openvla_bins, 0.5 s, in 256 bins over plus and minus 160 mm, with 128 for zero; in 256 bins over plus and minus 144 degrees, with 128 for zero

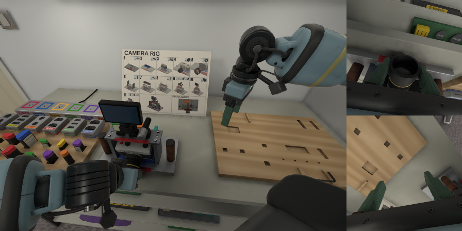R 184 -1 468, -3 78 62, -63 47 -62, 80. L -140 186 467, 7 30 95, -99 -8 10, 56. Base. Head -29 38. Camera 480, 0 -78 -62

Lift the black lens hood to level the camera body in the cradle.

128 128 128 128 128 128 185 128 119 123 119 127 129 106 128 128 128 128 128
